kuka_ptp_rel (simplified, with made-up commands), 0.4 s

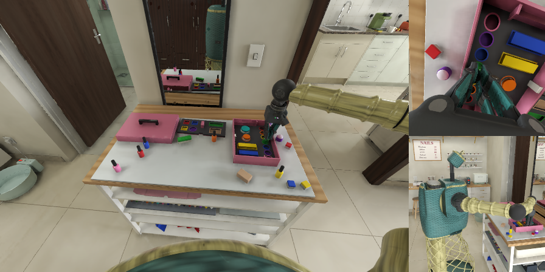R joints 104 67 73 110 94 85 -125, 683 -392 84, -1 0 -100, 22 98 0, 9. Torso joints 582. Base. Head -7 43. Camera 132 -10 616, 73 -9 -68, -12 -99 0

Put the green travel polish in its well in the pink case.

PTP_REL {A1 0.20, A2 0.07, A3 0.02, A4 0.09, A5 0.01, A6 0.21, A7 0.04}
GRIP(19.9)
